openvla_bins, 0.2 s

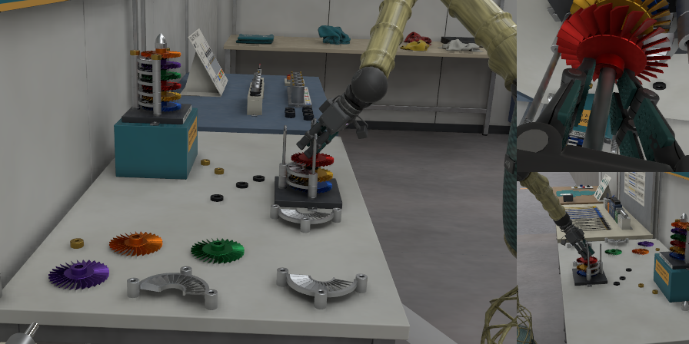R 136 -69 1702, -57 61 56, -53 25 -81, 27. Base. Camera 579, 3 -95 -30

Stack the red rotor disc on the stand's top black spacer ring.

128 135 130 128 128 128 0 128 128 128
